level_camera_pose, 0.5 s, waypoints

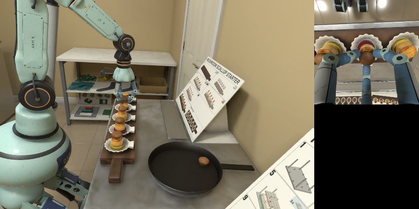R -130 378 872, 0 100 0, 47 0 88, 31, tips 0 -24 146, 21 11 147, -21 12 146. Base. Camera 466, 3 42 91, 100 -7 0
R467595468500600500547500588031t500500500i500500500m500500500 B500500500

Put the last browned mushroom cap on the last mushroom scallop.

R467595468500600500547500588041t500495501i504503500m497501500
